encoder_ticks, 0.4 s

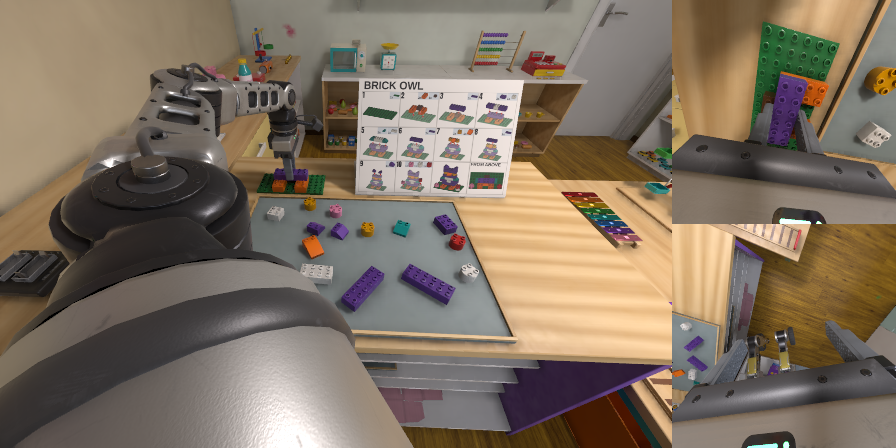R joints 132 32 -117 72 -57 98 -146, 494 -222 340, 0 0 -100, 0 -100 0, 110. L joints 81 85 -100 47 103 -75 -73, 298 710 45, 1 1 -100, -54 -84 -1, 31. Torso joints 335. Base. Head 60 43. Camera 80 69 454, 37 64 -68, 87 -50 0
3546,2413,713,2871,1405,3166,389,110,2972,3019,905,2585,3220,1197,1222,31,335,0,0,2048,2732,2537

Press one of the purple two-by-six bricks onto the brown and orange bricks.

3546,2409,714,2866,1406,3168,388,110,2959,3009,902,2573,3232,1198,1216,0,334,0,0,2048,2731,2537
